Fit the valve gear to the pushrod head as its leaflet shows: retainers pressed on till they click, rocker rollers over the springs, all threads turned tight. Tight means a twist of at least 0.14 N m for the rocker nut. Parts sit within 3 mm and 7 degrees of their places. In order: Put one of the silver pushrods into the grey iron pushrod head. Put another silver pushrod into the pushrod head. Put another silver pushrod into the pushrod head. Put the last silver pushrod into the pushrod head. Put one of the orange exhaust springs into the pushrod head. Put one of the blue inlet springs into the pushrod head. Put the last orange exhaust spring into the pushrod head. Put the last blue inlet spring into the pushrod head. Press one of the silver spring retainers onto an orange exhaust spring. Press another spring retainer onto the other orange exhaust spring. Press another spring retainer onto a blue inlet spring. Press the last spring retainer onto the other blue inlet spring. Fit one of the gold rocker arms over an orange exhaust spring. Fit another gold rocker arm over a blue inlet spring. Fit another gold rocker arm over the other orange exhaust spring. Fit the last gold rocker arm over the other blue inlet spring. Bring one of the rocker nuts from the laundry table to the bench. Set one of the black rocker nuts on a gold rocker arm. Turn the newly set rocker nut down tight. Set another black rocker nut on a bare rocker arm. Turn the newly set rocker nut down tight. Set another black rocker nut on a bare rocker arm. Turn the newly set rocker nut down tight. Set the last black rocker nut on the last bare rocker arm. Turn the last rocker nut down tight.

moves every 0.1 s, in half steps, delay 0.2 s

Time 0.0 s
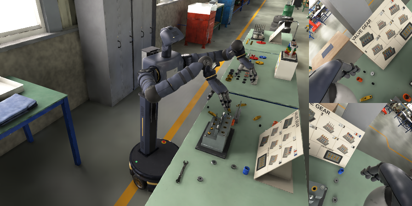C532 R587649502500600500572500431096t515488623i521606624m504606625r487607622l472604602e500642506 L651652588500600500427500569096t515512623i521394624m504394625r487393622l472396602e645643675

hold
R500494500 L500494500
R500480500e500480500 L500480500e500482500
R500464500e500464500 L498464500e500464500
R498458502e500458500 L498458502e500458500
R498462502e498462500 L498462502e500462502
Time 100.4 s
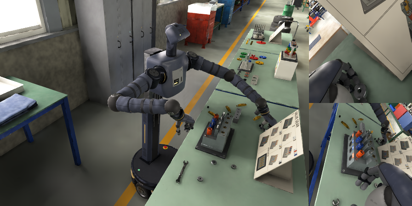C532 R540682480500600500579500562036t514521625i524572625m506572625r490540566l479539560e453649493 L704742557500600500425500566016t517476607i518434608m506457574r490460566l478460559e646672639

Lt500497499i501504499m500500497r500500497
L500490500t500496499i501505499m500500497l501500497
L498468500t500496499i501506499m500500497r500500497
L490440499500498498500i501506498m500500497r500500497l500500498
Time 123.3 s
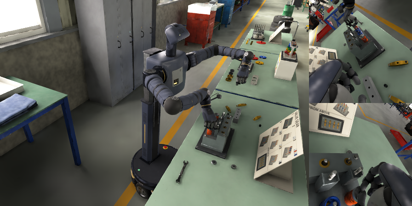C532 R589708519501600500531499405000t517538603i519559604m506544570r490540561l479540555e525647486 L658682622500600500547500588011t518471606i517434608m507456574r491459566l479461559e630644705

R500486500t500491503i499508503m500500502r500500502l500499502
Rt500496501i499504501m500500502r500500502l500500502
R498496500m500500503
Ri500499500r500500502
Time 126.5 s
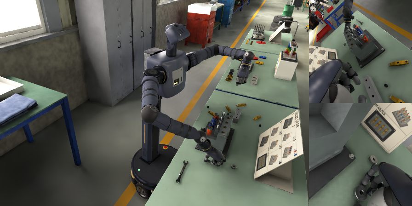C532 R591742480500600499598500479024t517519606i517574607m506543575r490540566l479539560e496658482 L659682621500600500547500588011t518471606i517434608m507456574r491459566l479461559e629643705

hold
Rt500504500i500496500
hold
Rt500504500i500495500
Ri500496501
Rt500503500i500496501
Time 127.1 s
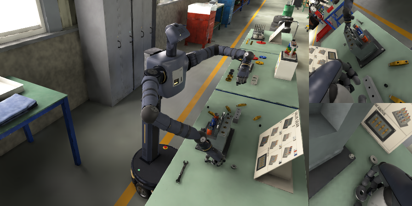C532 R592743480500600499598500479020t517522606i517571607m506543575r490540566l479539560e496658482 L659682621500600500547500588011t518471606i517434608m507456574r491459566l479461559e629643705

Ri500496501
Rt501503500i501495500
Rt500499500i500499500m500500499
Rt500502499i500497499m500500497r500501498l500500498
Rt500503498i501497498r500500497l501500497
R498498500t500505498i501495498m500500497
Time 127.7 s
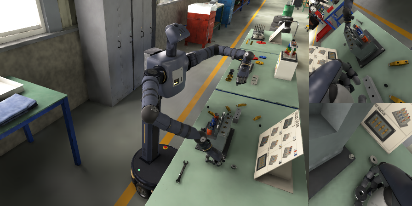C532 R592742480500600499598500479015t517525607i517567608m506543574r490540566l479539560e496658482 L659682622500600500547500588011t518471606i517434608m507456574r491459566l479461559e629643705

R500478500m500500497r500500497l501501497
R502452500m500500497r500500497
R502426502t500503499i500495499m500500497l500500498
R499408506500504500500t500501500i500497500m500500497r500500497l500500498e478458497
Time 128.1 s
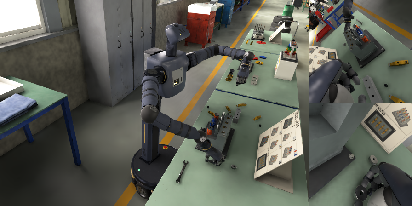C532 R591741480500600499598500479014t517526606i518567607m506544571r490540563l479539557e496657482 L659682621500600500547500588011t518471606i517434608m507456574r491459566l479461559e629643705

R500394514500508500500r499501498e482452498
R501388522502512500500l500501499e482456500
R502390536502520500500i501496498e494462501
R504396551500530500500t500502499i501495498r500501500e506460501
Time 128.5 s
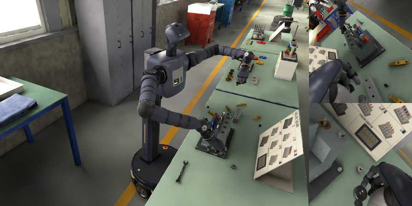C532 R592721481500600499597499476014t517526606i517567608m506544567r490540560l479540554e491649481 L659682621500600500547500588011t518471606i517434608m507456574r491459566l479461559e629643705

R506414571500540502500m500501499r500501499e528466499
R507434590500550502500t500503499i501495498l500500499e558466501
R510462604502558502500i501494498m500501498r500501498l500501498e594466507
R509484610502562500500m500500498r500501498
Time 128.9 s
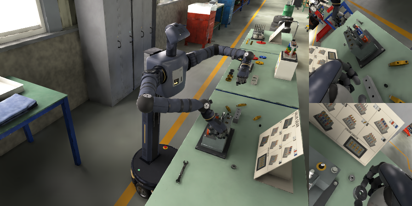C532 R592699493500600500590499456014t517526607i517567608m506544566r490541559l479541554e493641481 L659682621500600500547500588011t518471606i517434608m507456574r491459566l479461559e629642705

R509494610500564500500m500500498r500501498
R509504608500562502500t500504498m500500498l500500499
R507520593500554502500e633496550
R505536575500542502500e607494551
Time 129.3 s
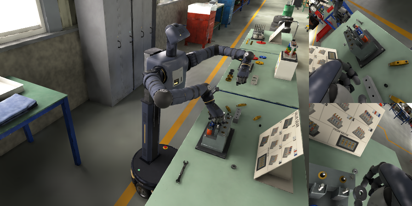C532 R594693516501600500560500420014t517526607i518566608m506544564r490542557l478542552e516635484 L659682621500600500547500588011t518471606i517434608m507456574r491459566l479461559e629643705

R503544543500524502500e564502534
R500542516500510500500e530516516
R500526504t500503499i501495498e511512505
Rt499501499i500497498m500500501r500500501l501500501
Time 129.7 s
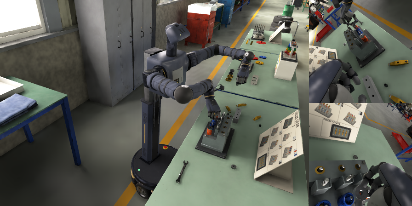C532 R595700532500600499533499405014t517526607i518566608m507545563r490542556l478541551e538635494 L659682622500600500547500588011t518471606i517434608m507456574r491459566l479461559e630643705

Ri500497499m500500503r500500502l501499502
Rm500499504r500499503
Rt500501499l500499502
hold
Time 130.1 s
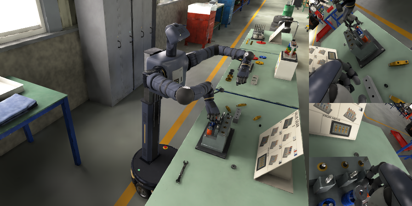C532 R595703532500600500531500405014t517526606i517567608m506545564r490542557l478541552e540636494 L659682621500600500547500588011t518471606i517434608m507456574r491459566l479461559e629643705

R498504498
R496510498
R496514500
R498514500
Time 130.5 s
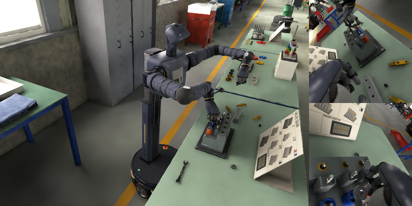C532 R595704532500600500531500405014t517526606i517567608m506544567r490541559l478540554e540636494 L659682621500600500547500588011t518471606i517434608m507456574r491459566l479461559e629643705

R500514500
R500516500
R500514500
hold
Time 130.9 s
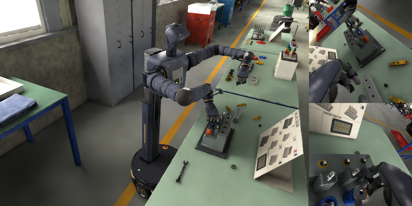C532 R595707532500600500531500405014t517526606i517567608m506544567r490541560l478540554e540638494 L659682621500600500547500588011t518471606i517434608m507456574r491459566l479461559e629643705

hold
hold
Ri500498499m500500501
Rt500499500i500499500m500500501
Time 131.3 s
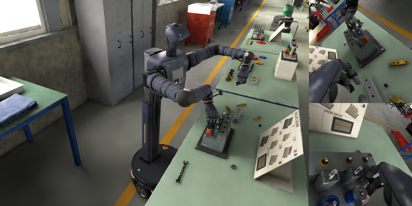C532 R595709532500600500531500405014t517526606i517567608m506544567r490541560l478540554e540640494 L659682621500600500547500588011t518471606i517434608m507456574r491459566l479461559e629643705

Rt500498500i500502500m500500499
Rt500497500i500503500m500500499
Rt500497500
Rt500498500i500503500m500500501r500500501
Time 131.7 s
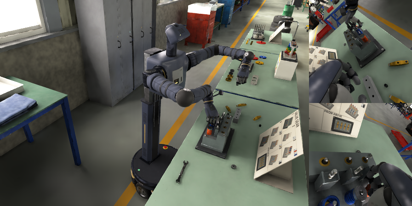C532 R595709532500600500531500405016t517525606i517568608m506544567r490541560l478540554e540640494 L659682621500600500547500588011t518471606i517434608m507456574r491459566l479461559e629643705

Ri500501500m500500504r500499503l501499502
Rm500500506r500499505l501499504
R500498500i500500499
R500492500m500500504r500500502l500500503
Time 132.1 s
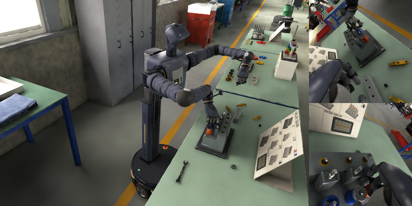C532 R595709532500600500531500405020t517522606i517571608m506543569r490541561l479539555e540639494 L659682621500600500547500588011t518471606i517434608m507456574r491459566l479461559e629643705

R500488500r500500502
R498486500
R498490500l500500501
R500496500
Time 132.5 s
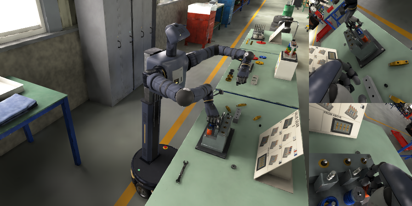C532 R595707532500600500531500405020t517522606i517571607m506543574r490540565l479539559e540639494 L659682621500600500547500588011t518471606i517434608m507456574r491459566l479461559e629643705

hold
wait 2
Rt500508500i500495500
Rt500510500
Rt500505500
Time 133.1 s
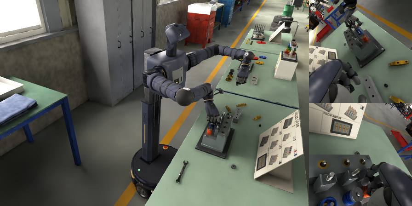C532 R595706532500600500531500405020t517522606i517571607m506543574r490540566l478539559e540638494 L659682621500600500547500588011t518471606i517434608m507456574r491459566l479461559e629643705

Ri500495500
hold
Rt501500500i500496500
Rt500502500i500498500
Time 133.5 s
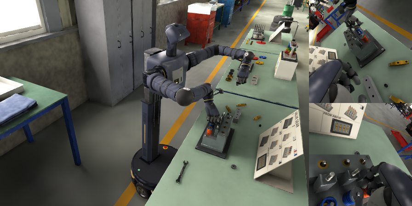C532 R595706532500600500531500405010t517529606i518565608m507543574r490540566l478539559e540638494 L659682621500600500547500588011t518471606i517434608m507456574r491459566l479461559e629643705

Rt500503500
Rt500503499i501496499
Rt500502500i500499500
Rt501503499i501497499m500500499r500500499
Rt500500501i500501501m499500500r500500501
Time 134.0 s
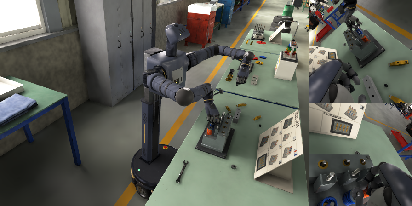C532 R595706532500600500531500405005t517532606i518561607m507543574r490540566l478539559e540638494 L659682621500600500547500588011t518471606i517434608m507456574r491459566l479461559e629643705

R500502500
R500508500m500500501r500500501
R500514500
R500514500
R498518500i499501500
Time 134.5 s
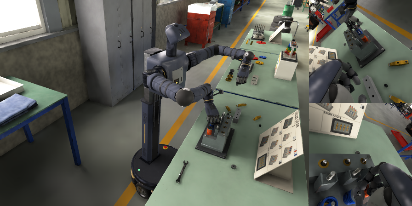C532 R595707532500600500531500405005t517532607i518561608m506543574r490540567l478539560e540639494 L659682621500600500547500588011t518471606i517434608m507456574r491459566l479461559e629643705

R498524500
R498526498i499500501
R498524498
Rt501501501i500500501r500500499
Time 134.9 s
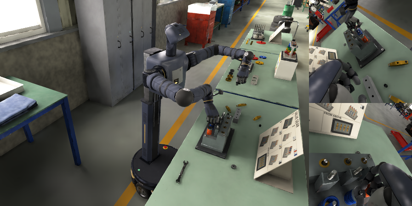C532 R595708532501600499531499405004t517533605i518562606m506543574r490540567l478539560e540640494 L658682622500600500547500588011t518471606i517434608m507456574r491459566l479461559e629643705

Rt501504500i500497500m500500497r500500497l501500498
Rt501507499i501494499
Rt501508498i501493498m500500497r500500497l501500497
Ri501493499m500500497r500500497l501500497
R498516500t501504500i500496500r500500498l500500498
R498506500t501499502i500500502m500500501r500500501l500500501
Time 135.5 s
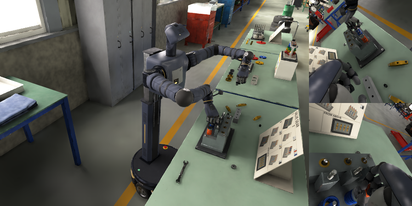C532 R595708532502600499531499405000t517537603i519560604m506543571r490540564l479539557e540640494 L658682622500600500547500588011t518471606i517434608m507456574r491459566l479461559e629643705

R498498500t500492504i499505503m500499503l500500503
R500488498t500490504i499507503l500500504
R500486498t500489504i499508503m500500502r500500502l500500502e498484500
Rt500495500i499503501m500501502r500500502l500500501
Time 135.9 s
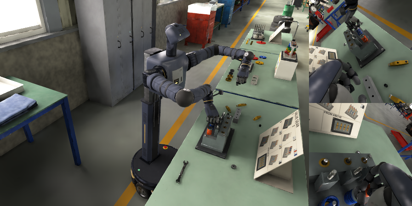C532 R595708532500600500531499405000t518537604i519559605m507543571r490540563l479539557e540640494 L659682622500600500547500588011t518471606i517434608m507456574r491459566l479461559e629643705

R498498502t500499499
hold
R500500500
R500488500t499492501i499508500
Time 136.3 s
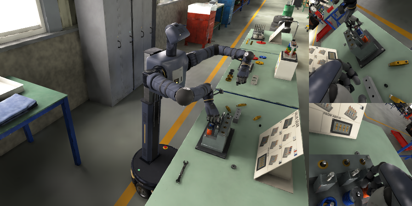C532 R595706532500600500531500405012t518527607i517566608m507543574r490540565l479539559e540638494 L659682622500600500547500588011t518471606i517434608m507456574r491459566l479461559e629643705

R500466498t499491501
R506450483500490500500i499507500
R517444458500472500500t500497499
R526456431500456500500t500499499
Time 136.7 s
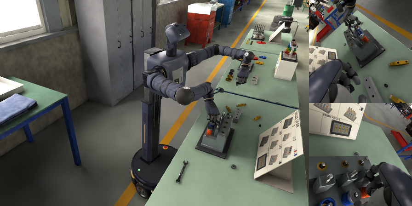C532 R595702532500600500531500405020t517522607i517572608m507544574r490540566l479539559e539636494 L659682621500600500547500588011t518471606i517434608m507456574r491459566l479461559e629643705

R535480408500444500500
R541496396500436500500e409506467
R541502394500432500500e417512474
R543506396500432498500e434522480
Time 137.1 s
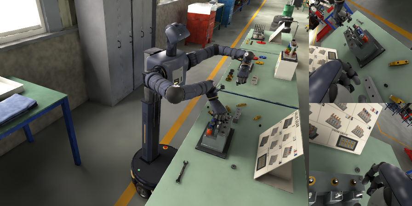C532 R601694518500600500559500419025t517519606i516574608m507544574r490540566l479539559e524632487 L659682622500600500547500588011t518471606i517434608m507456574r491459566l479461559e629643705

R540516398500434498500e457524487
R538530404500440498500e485522494
R535548412500446498500e506528499
R533562423500452498500
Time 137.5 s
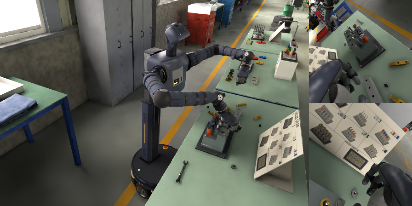C532 R610695495499600500591501459025t517519606i516574608m507544574r490540566l479539559e511635483 L659682622500600500547500588011t518471606i517434608m507456574r491459566l479461559e629643705

R528584437500460498500
R520606450500468498500
R512612467500480498500
R506604483500490498500e529562512
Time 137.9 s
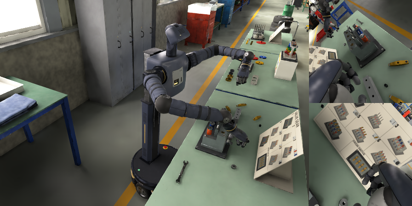C532 R617708478499600500600501495025t517519606i516574608m507544574r490540566l479539559e515645483 L659682621500600500547500588011t518471606i517434608m507456574r491459566l479461559e629643705

R503584494500494500500
R500560500
R500532502
hold
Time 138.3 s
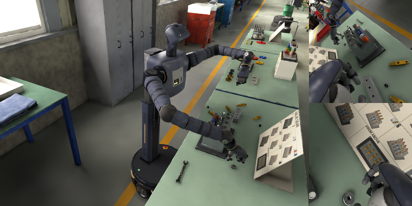C532 R619730472500600500600500506025t517519606i516574608m507544574r490540566l479539559e521659486 L659682621500600500547500588011t518471606i517434608m507456574r491459566l479461559e629643705

hold
hold
R500512500
R500524498
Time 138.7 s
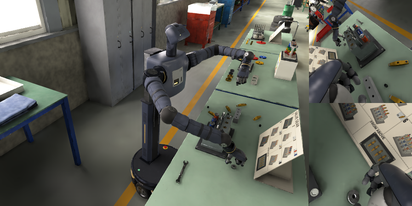C532 R619734473500600500600500506025t517519606i516574608m507544574r490540566l479539559e521661486 L659682621500600500547500588011t518471606i517434608m507456574r491459566l479461559e629643705

R500528498
R500526500
R500524500
R498522500
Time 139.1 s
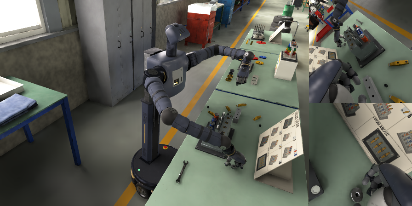C532 R619739472500600500600500506025t517519606i516574608m507544574r490540566l479539559e522664487 L659682621500600500547500588011t518471606i517434608m507456574r491459566l479461559e629643705

R500512500
R500504500
R498502500500502500500
Ri500501500
